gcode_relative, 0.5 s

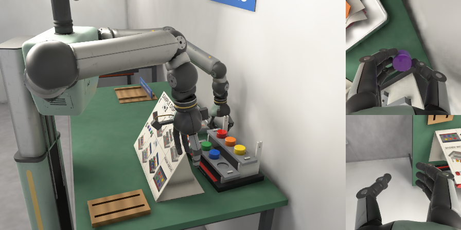R 499 -368 1131, 13 4 -99, -31 95 0, 55, tips 0 -37 145, 23 35 147, 0 36 147, -23 35 146. L 663 256 879, 7 2 -100, 96 -28 6, 39, tips 0 27 144, 23 -21 145, 0 -31 147, -23 -23 146. Base. Camera 466 -1142 1617, -2 90 -43, 100 3 1

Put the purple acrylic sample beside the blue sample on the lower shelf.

T1 G91 G1 X0.0 Y0.0 Z0.0 A0.0 B0.0 C0.0 S55.7
T2 G91 G1 X-28.4 Y3.3 Z56.9 A-0.6 B0.6 C4.3 S25.0
